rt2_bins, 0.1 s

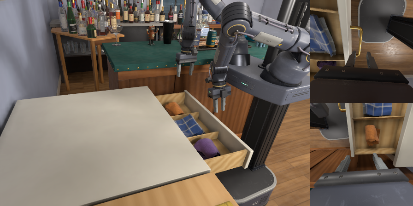R 322 -242 886, 0 3 -100, 100 -2 0, 70. L 238 -2 767, -8 22 -97, -99 5 9, 32. Base. Camera 941 679 1301, -37 -79 -49, -91 41 4

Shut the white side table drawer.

0 128 128 128 128 128 128 93 128 128 121 128 128 128 181 128 128 128
